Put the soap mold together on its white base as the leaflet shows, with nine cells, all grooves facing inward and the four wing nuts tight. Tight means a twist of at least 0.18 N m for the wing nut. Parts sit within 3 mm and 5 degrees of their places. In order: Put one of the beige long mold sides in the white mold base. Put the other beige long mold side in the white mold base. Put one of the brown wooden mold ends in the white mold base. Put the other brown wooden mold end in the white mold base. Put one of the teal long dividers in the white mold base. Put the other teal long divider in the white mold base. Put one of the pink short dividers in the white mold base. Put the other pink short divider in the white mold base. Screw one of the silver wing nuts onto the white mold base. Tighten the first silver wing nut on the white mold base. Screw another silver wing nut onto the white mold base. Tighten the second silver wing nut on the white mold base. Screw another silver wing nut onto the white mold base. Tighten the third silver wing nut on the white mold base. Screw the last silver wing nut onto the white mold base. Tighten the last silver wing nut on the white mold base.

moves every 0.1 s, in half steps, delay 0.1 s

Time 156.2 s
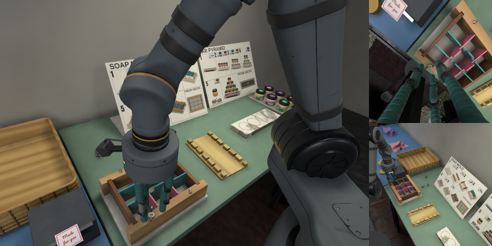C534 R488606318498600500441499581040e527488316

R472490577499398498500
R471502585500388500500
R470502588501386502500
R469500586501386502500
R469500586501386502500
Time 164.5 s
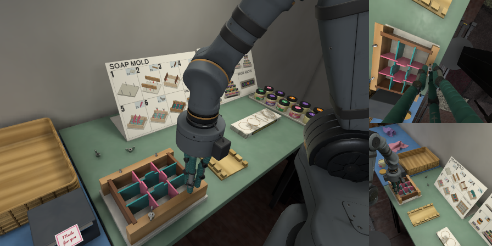C534 R513609335500600500598500521015e544487324

R500512500503500500500e497510500
R500510500e502512499
R500510500e498508501
R500508500e498504504
Re500500503
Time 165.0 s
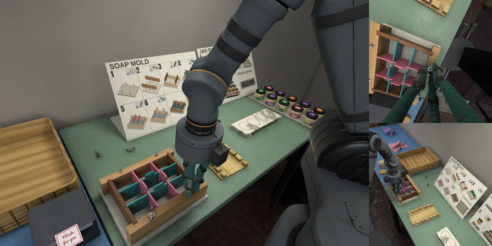C534 R512612335500600501598500521015e543489324

hold
hold
R500502500500466500500
R500506500500438500500
R501506502500452500500
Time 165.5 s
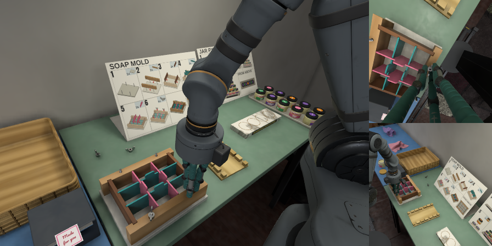C534 R512612335499600501590500543015e542489324

R500506500500492500500
R500506500499544498500
R498504501499590498500
R498504501499612498500
R498504501498616501500
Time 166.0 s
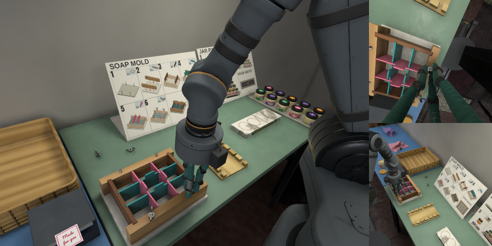C534 R512613335500600501600500508015e542489324

R498504501498618501500
R500504500498618501500
R501504502498618501500
R501504502498620501500
R501504502498618501500
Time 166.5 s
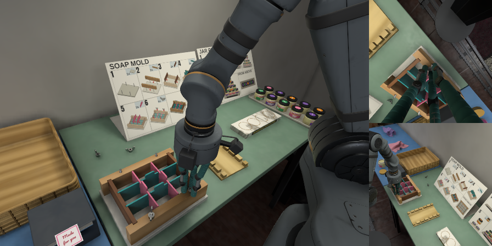C534 R512613335500600501555501416015e542489324

R501504502498620501500
R501504502500620503500
R501504502500620503500
R502504499500616503500
R502504499501618502500
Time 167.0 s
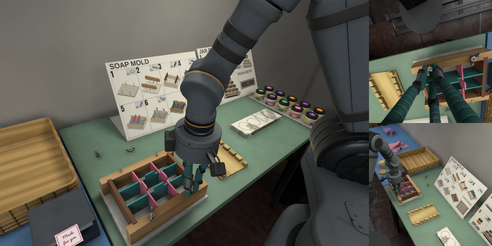C534 R512613336500600501452500412015e542489325

R502504499501618502500
R502502499501618502500
R502502499501618502500e530522483
R502502499501620502500
R502502499501620504500
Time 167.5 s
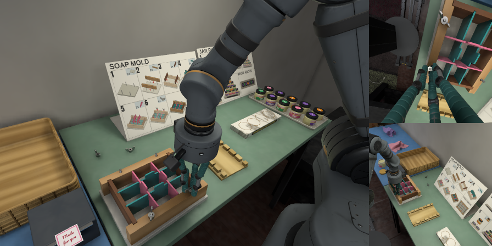C534 R513613336501600500400501500015e545491324

R499502498500618503500
R499502498501616502500
R499502498501618502500
R499502498500618500500
R499502498500610500529
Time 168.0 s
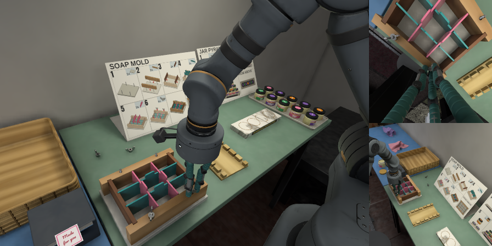C534 R513613335499600500454500589015e547493322

R499502498500570500500e507508492
hold
hold
hold
hold
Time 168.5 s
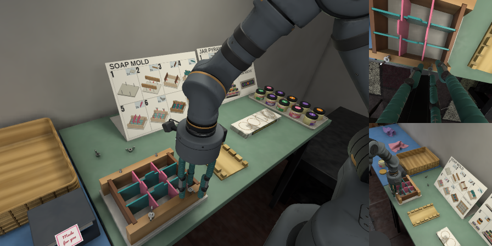C534 R513613335500600500493500600044e548494321

hold
hold
R501498502500452500500
R500498503500404500500
R500498503500384500500
R501500502500382500500
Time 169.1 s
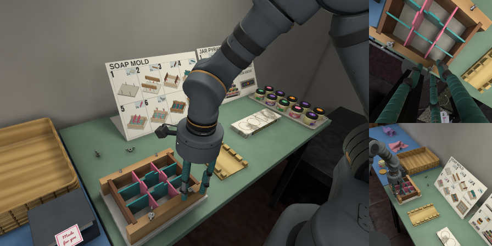C534 R513613336499600500450500587044e548494322

R500500500500384500500
R498500501501384502500
R498500501502382499500
R498500501502382499500
R500500500500384500500e497502503
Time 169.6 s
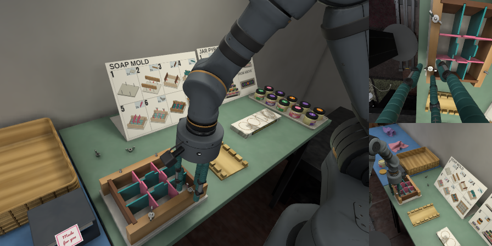C534 R513612336499600500400499495044e546492323

R500500500500384500500
R500500500500382500500
R497500500500382500500
R497502500502382499500
R500500500502384499500
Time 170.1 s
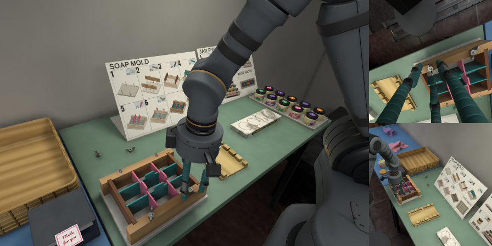C534 R512613336499600500458500409044e545491324

R502500499500382500500
R500500500500382500500
R500500500502382499500e500502497
R499500498502384499500
R500500497500384500500
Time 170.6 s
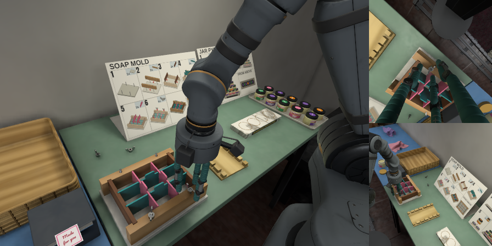C534 R512613336499600500561501421044e544490324

R500500500500382500500
R498500501502382499500
R500500500502382499500
R499500498500382500500
R500500500500392500460
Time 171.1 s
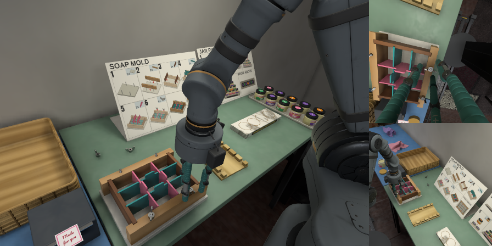C534 R512613335499600500598501518044e543489324

R502500499502430499460
R502500499502474499460
R500500500500496500462
hold
R500500500500502500500
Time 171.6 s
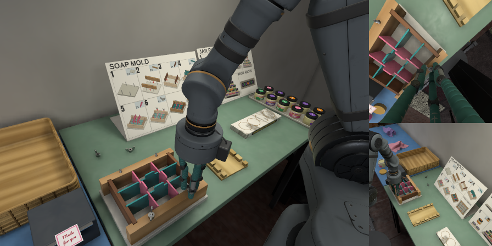C534 R512613335499600500582501557018e542489325

hold
hold
hold
R502500499
hold
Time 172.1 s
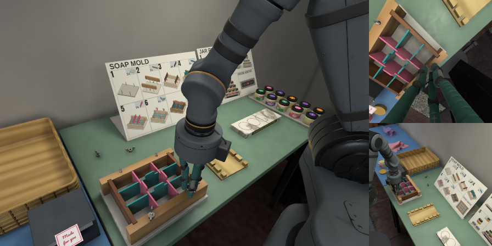C534 R512613335499600501583500556016e542489324

hold
R502500499498550501500
R502500499498600501500e508504501
R502500499498620501500
R502500499498622501500
R502500499498622501500
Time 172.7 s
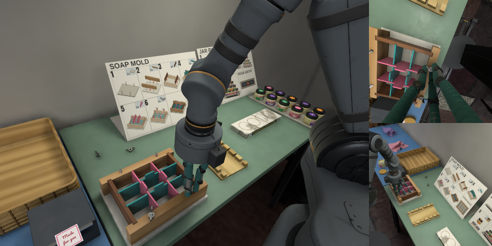C534 R512613336499600501600501491015e543489324

R500500500498622501500
R500500500498622501500
R500500500498620501500
R500500500498620501500
R500500500500620503500
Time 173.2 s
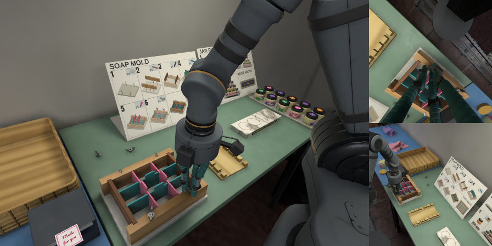C534 R513613336500600500535500406015e543490325

R500500500501620502500
R500500500501620502500
R500500500501620502500
R500502500501620502500e521514488
R498502501501618502500
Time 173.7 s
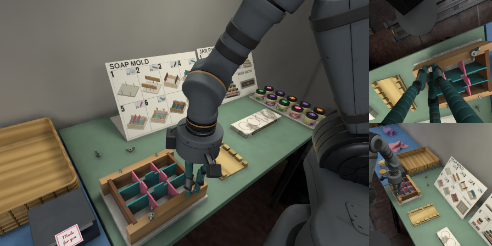C534 R513613335500600500440500420015e543490324

R501502502501620502500
R500502503500620500500
R501502502500622500500
R501502502500620500500
R501502502500618500500e509506492
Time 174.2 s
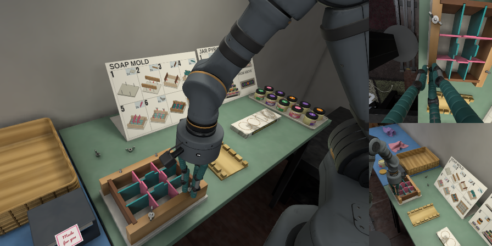C534 R513613335499600500402499519015e546492323

R501502502500618500500
R501502502500620500500
R501502502499620498500
R501502502499612498529
R503502500500572500500
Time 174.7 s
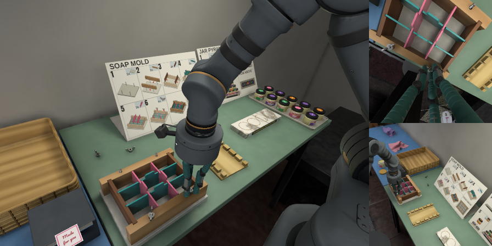C534 R512613335499600501473499596015e547494321

R503502500500528500500
hold
hold
hold
hold
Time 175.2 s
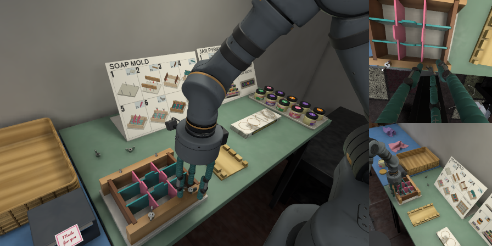C534 R512613335499600500505500600045e548494321

hold
R501498502500452500500
R501498502500402500500
R500500500500384500500e498498501
R500500500500382500500
R502500499500382500500
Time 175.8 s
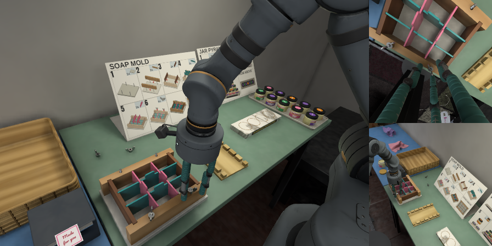C534 R513613335499600500451499587044e547493322

R501500502500382500500
R500500503500382500500
R500500500502384499500
R500500500502382499500
R500500500500382500500
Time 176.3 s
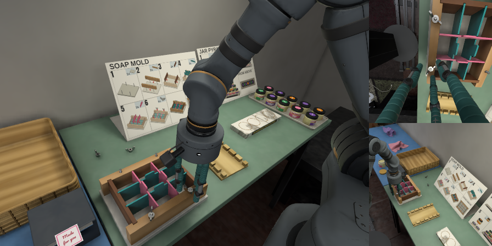C534 R513613335499600500401500486044e545491323

R500500500500384500500e498500501
R500500500500384500500
R500500500500384500500
R498500501500384500500
R500500500502384499500
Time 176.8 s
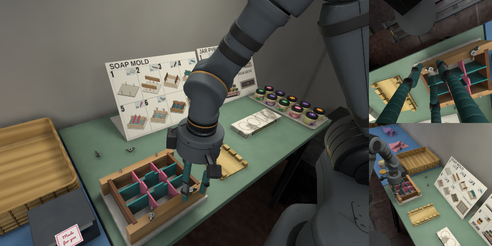C534 R513613335499600500457500410044e545491324

R500500500502382499500
R500500500502382499500
R500500503500384500500e501498502
R501500502500384500500
R503500500502384499500
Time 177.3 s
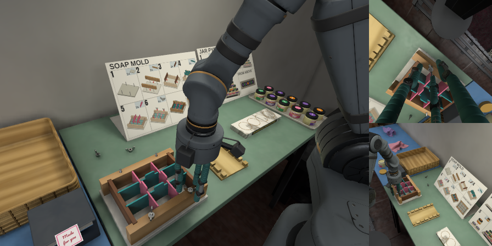C534 R513613336499600500560501420044e544490324

R500500500502382499500
R497500500502382499500
R498500501500384500500
R500500500500392500460
R498500501500432500460
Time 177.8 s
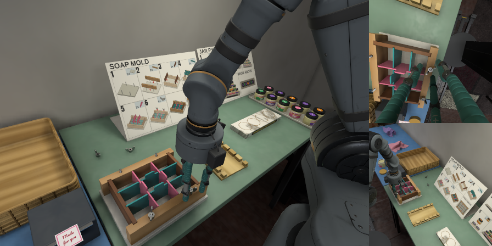C534 R513613336499600500597501526044e542489325

R498500501502474499460
R500500500502496499460
hold
hold
hold
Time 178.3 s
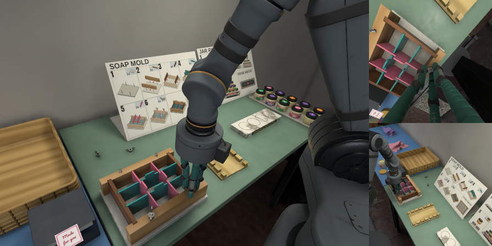C534 R513613336500600501589500546017e542489325

hold
hold
hold
hold
hold
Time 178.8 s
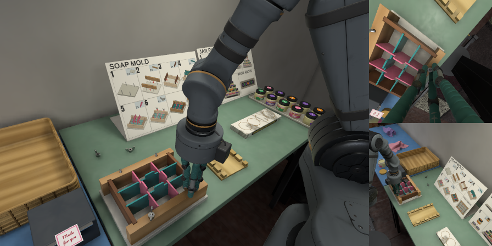C534 R513613336500600500589500546016e542489325

R500500500500548500500e509504498
R500500500500598500500
R500500500501616502500
R500500500500618500500
R500500500500616500500
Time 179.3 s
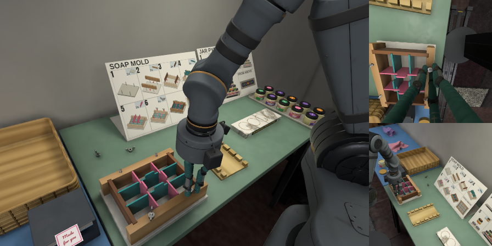C534 R513613335499600500598501480015e543490325

R501500502500618500500
R501500502500616500500
R501500502500616500500
R501500502500618500500
R501500502500618500500
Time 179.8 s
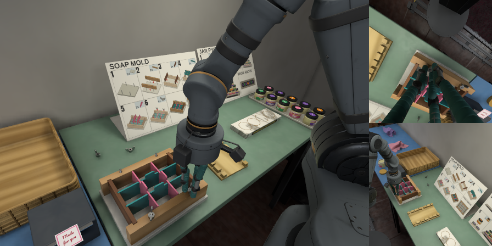C534 R513613335499600500528501404015e543490324

R501500502500618500500
R501500502500618500500
R501500502498618501500e515514493
R501500502498616501500
R501502502498618501500
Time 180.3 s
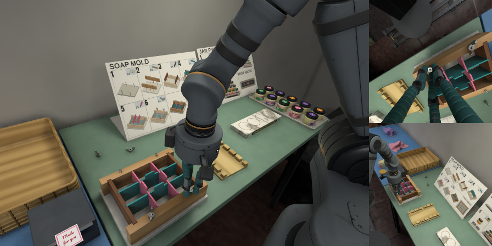C534 R512613335500600501428500430015e544491323

R501502502498620501500
R501502502500620500500
R503502500500618500500
R503502500498618501500e513510494
R503502500498616501500
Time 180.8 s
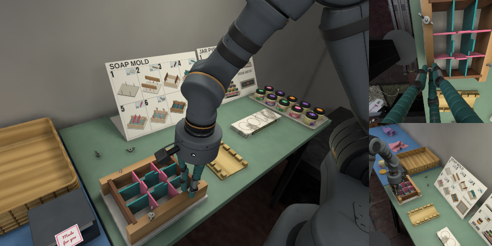C534 R512613335500600501405499532015e545492323

R502502499498618501500
R502502499498618501500
R502502499498618501500
R502502499498608501529
R502502499498568501500
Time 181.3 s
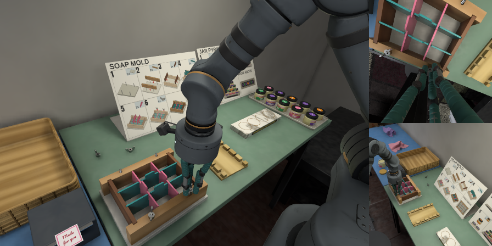C534 R512613336500600501484499599015e547494322

R499502498498526501500
R499500498
hold
hold
hold
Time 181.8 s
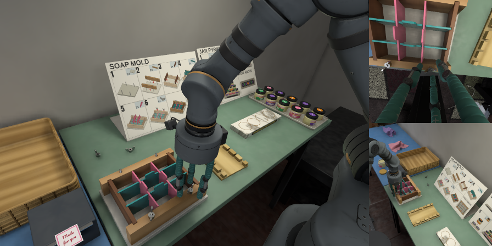C534 R512613336499600500505500600044e548494322

hold
R500500500500452500500
R500500500500402500500
R500500500502384499500
R500500500502384499500
R502498499500382500500
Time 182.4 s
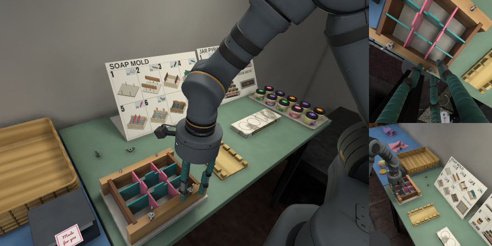C534 R512613336499600500450500587044e547493322

R502500499500384500500e500498500
R500500500500384500500
R502500499500384500500
R500500500500382500500
R500500500500382500500
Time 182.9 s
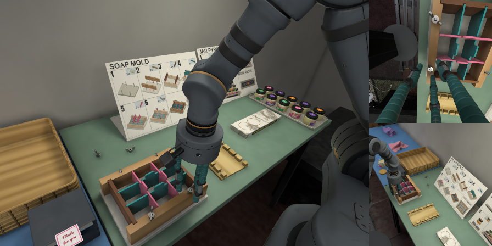C534 R513613335499600500400499496044e546492323

R500500500500384500500
R500500500502382499500
R500500500502382499500
R500500500500382500500e498502501
R500500500500384500500
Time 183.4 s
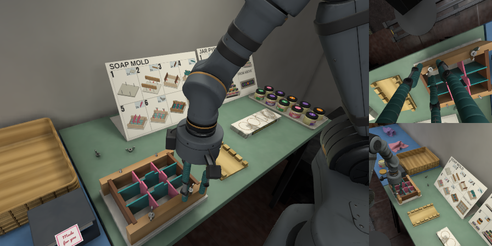C534 R512613335499600500458500409044e544491324

R502500499502382499500
R500500500502382499500
R500500500500382500500
R500500500500384500500
R502500499502384499500
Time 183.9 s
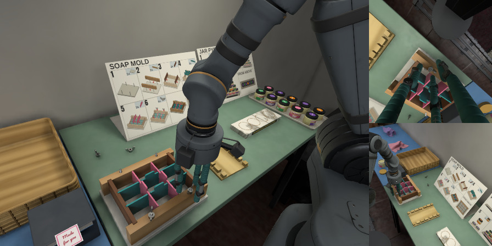C534 R513613335499600500561501421044e543490324

R500500500502384499500
R501500502502384499500e498500501
R501500502500384500500
R502500499500392500460
R500500500500432500460
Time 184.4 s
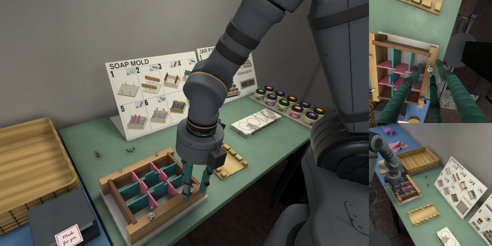C534 R513613335499600500598501517044e543489325

R500500500502474499460
R500500500502496499463
hold
hold
hold
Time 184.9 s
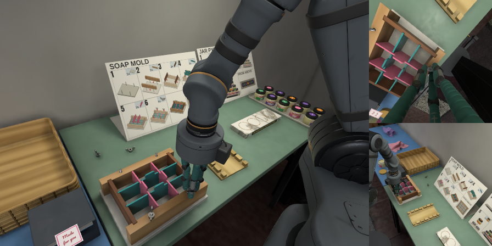C534 R513613335499600501589500547017e542489324

hold
hold
hold
R500500500498548501500
R499500498498596501500
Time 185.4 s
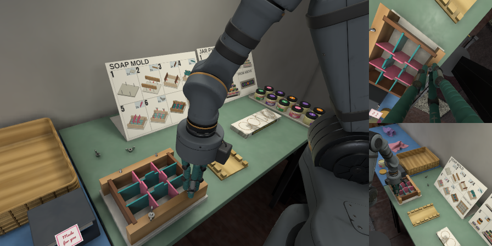C534 R513613335499600501589500546015e542489324

R499500498497614500500
R499500498497616500500
R499500498498616501500
R497500500498618501500
R498500501498616501500
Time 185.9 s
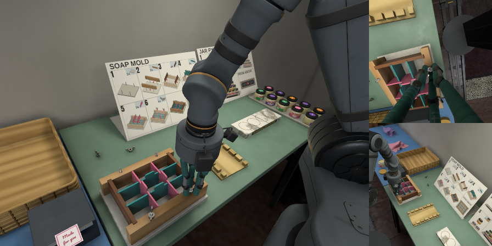C534 R513613335500600501587501451015e542489324

R498500501498618501500
R498500501498618501500
R500500503498616501500
R500500503500616503500
R500500503500616503500
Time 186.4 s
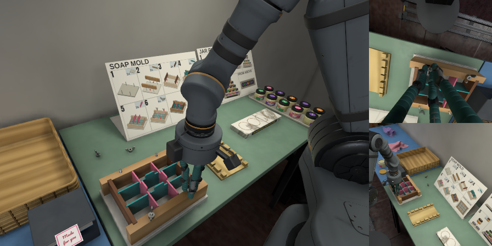C534 R512613335500600500498500400015e541489325

R500500503500616503500
R501500504501616502500
R501500504500616500500
R503500503501618502500
R503500503501616502500
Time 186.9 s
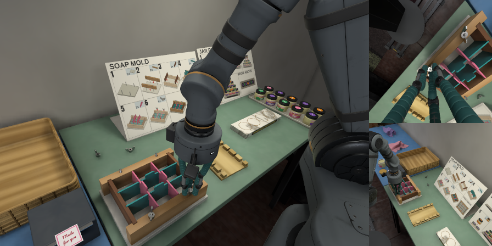C534 R512613335500600500411500455015e541490325

R503502503501618502500
R504502502500616500500
R504502502500616500500
R504502502500616500500e541530477
R503502500500616500500
